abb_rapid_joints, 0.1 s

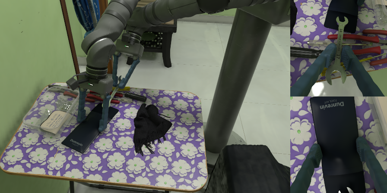R joints 84 -7 -129 31 -74 54 -11, 744 20 20, 30 17 -94, 52 -86 0, 69. L joints 86 -18 -124 66 -150 101 98, 593 -77 46, 58 39 -71, 56 -83 0, 10. Camera 898 574 630, -40 -62 -67, -84 54 1
T_ROB_R: MoveAbsJ [83.9,-7.2,-129.3,30.7,-73.8,53.6,-11.4], vmax, fine, tool0;
T_ROB_R: g_MoveTo 68.9;
T_ROB_L: MoveAbsJ [86.0,-17.7,-123.8,66.4,-150.5,101.4,98.1], vmax, fine, tool0;
T_ROB_L: g_MoveTo 10.3;

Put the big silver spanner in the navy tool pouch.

T_ROB_R: g_MoveTo 58.9;
T_ROB_L: MoveAbsJ [85.0,-18.2,-124.7,64.6,-151.1,101.2,98.3], vmax, fine, tool0;
T_ROB_L: g_MoveTo 0.0;
